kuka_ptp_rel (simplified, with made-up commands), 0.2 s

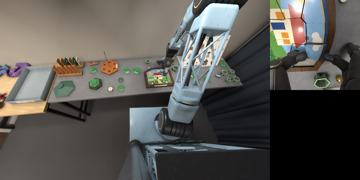R joints 11 35 -1 118 -2 26 -10, 626 -124 35, 2 -2 -100, 100 -1 2, 41, tips 0 -33 159, 30 98 175, 0 31 161, -30 97 175. Torso joints 472. Base. Head -2 63. Camera 3 201 804, 45 -1 -89, -3 -100 0

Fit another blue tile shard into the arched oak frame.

PTP_REL {A1 0.10, A2 0.31, A3 0.00, A4 0.09, A5 -0.01, A6 -0.39, A7 -0.07}
GRIP(26.5)
